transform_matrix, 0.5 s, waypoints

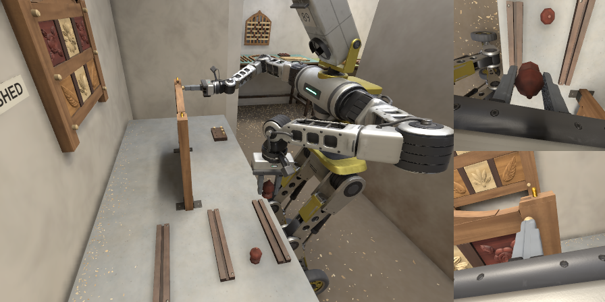R 553 -350 359, 100 1 0, 1 -100 0, 0. L 355 270 223, 0 0 -100, 99 -17 0, 37. Base. Camera 602 776 695, -19 -83 -53, -98 20 3
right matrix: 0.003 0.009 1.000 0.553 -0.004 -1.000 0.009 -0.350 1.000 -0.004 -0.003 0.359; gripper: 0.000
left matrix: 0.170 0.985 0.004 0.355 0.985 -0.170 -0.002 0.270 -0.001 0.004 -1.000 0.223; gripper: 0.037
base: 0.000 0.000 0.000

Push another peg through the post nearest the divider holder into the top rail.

right matrix: 0.005 0.007 1.000 0.547 -0.001 -1.000 0.007 -0.351 1.000 -0.001 -0.005 0.359
left matrix: 0.170 0.985 0.002 0.355 0.985 -0.170 -0.002 0.270 -0.002 0.003 -1.000 0.222; gripper: 0.027
base: 0.000 0.000 0.001
